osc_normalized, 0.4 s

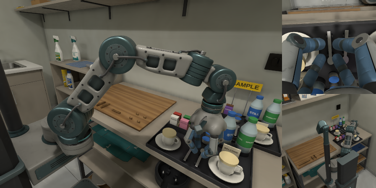R 291 -541 946, 0 -1 -100, 75 66 -1, 26, tips 0 -23 157, 22 0 157, 0 22 158, -22 0 157. Base. Camera -165 -596 1319, 75 54 -39, 59 -80 3

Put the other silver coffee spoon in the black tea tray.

[-0.371, 0.000, 0.278, 0.003, -0.007, -0.140, 0.67, 0.000, 0.000, 0.000, 0.000, 0.000, 0.000, 0.000, 0.000, 0.000, 0.000, 0.000, 0.000, 0.000, 0.000, 0.000]
